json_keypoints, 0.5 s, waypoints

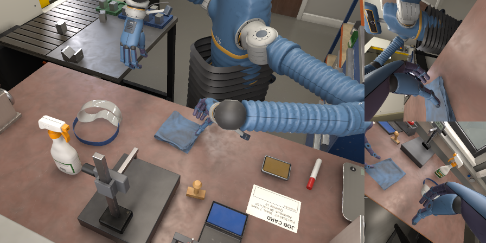R 585 268 202, -20 -18 -96, 70 66 -27, 39, tips 15 15 144, 23 68 142, 6 68 142, -10 69 138. L 450 507 53, 34 -32 -89, 51 85 -10, 56, tips 15 -6 144, 23 -77 142, 6 -77 142, -11 -78 137. Camera 783 1090 769, -28 -63 -73, -93 37 4
{"right": {"points": [608.5, 290.2, 317.4, 564.1, 249.2, 209.7, 605.2, 287.7, 193.9], "thumb": [14.9, 14.7, 144.4], "index": [22.8, 68.2, 142.2], "middle": [6.0, 68.3, 141.8], "ring": [-10.5, 68.7, 137.7]}, "left": {"points": [409.3, 544.8, 159.6, 469.9, 539.4, 49.3, 430.7, 474.5, 57.3], "thumb": [14.8, -6.1, 143.7], "index": [23.0, -77.4, 142.4], "middle": [6.2, -77.3, 142.0], "ring": [-10.9, -77.8, 137.5]}}

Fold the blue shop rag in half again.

{"right": {"points": [608.3, 289.5, 317.7, 563.7, 248.4, 210.0, 605.2, 287.0, 194.2], "thumb": [14.8, 14.2, 144.7], "index": [22.9, 68.8, 141.5], "middle": [5.7, 67.9, 142.4], "ring": [-10.7, 69.0, 137.9]}, "left": {"points": [446.9, 567.2, 151.8, 518.5, 546.1, 44.1, 430.1, 489.8, 47.5], "thumb": [14.9, 8.0, 141.2], "index": [23.0, -90.9, 142.4], "middle": [6.2, -90.9, 142.0], "ring": [-10.9, -92.4, 137.5]}}
